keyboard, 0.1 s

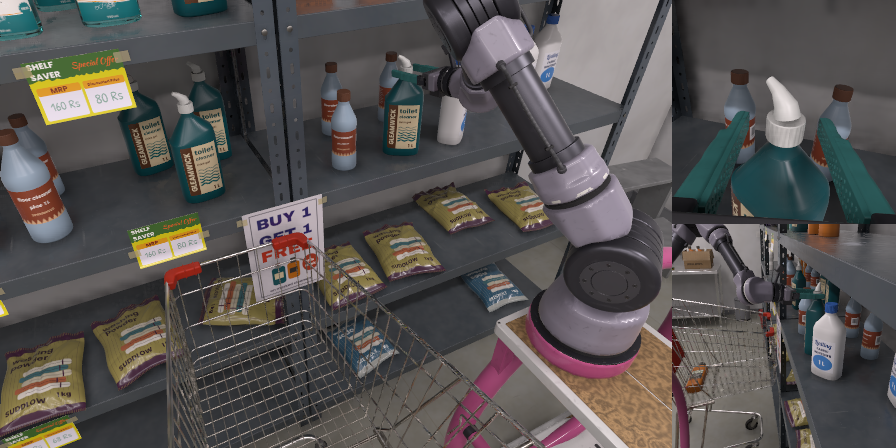R 177 426 1204, -58 11 81, 81 -1 58, 62. Camera 1681, -1 61 79, 100 2 0

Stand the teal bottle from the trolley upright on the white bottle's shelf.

> d11 s15
